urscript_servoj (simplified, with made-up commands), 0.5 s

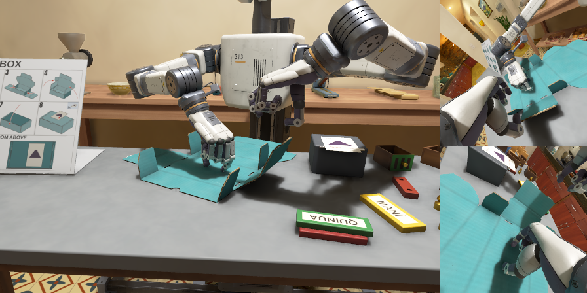R joints 77 11 -78 77 86 -64 -18, 555 104 17, -1 -6 -100, 16 98 -6, 26, tips 15 13 125, 17 66 123, 6 44 75, -10 40 66, -21 39 59. L joints 89 53 -77 75 129 -81 -65, 582 249 149, 1 -17 -98, -4 98 -17, 30, tips 16 -16 107, 16 -78 108, 6 -43 75, -10 -40 66, -22 -39 60. Torso joints 579. Base. Camera 1151 445 287, -83 -46 -31, -49 87 1
right: servoj([1.3479, 0.1855, -1.3649, 1.3435, 1.4941, -1.1176, -0.3143])
right: rq_move(185)
right: set_thumb([0.015, 0.013, 0.125])
right: set_index([0.017, 0.066, 0.123])
right: set_middle([0.006, 0.044, 0.075])
right: set_ring([-0.010, 0.040, 0.066])
right: set_little([-0.021, 0.039, 0.059])
left: servoj([1.5576, 0.9177, -1.3513, 1.3019, 2.2469, -1.4094, -1.1361])
left: rq_move(176)
left: set_thumb([0.016, -0.016, 0.107])
left: set_index([0.016, -0.078, 0.108])
left: set_middle([0.006, -0.043, 0.075])
left: set_ring([-0.010, -0.040, 0.066])
left: set_little([-0.022, -0.039, 0.060])
set_torso([0.579])
set_base([0.000, 0.000, 0.0000])

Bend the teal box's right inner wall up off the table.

right: servoj([1.3125, 0.2029, -1.3628, 1.3539, 1.4858, -1.0811, -0.3297])
right: rq_move(157)
right: set_index([0.014, 0.088, 0.126])
right: set_middle([0.006, 0.043, 0.075])
right: set_ring([-0.011, 0.040, 0.066])
left: servoj([1.5555, 0.9114, -1.3522, 1.2879, 2.2477, -1.4132, -1.1429])
left: rq_move(177)
left: set_index([0.015, -0.078, 0.107])
left: set_ring([-0.010, -0.041, 0.066])
left: set_little([-0.021, -0.039, 0.059])
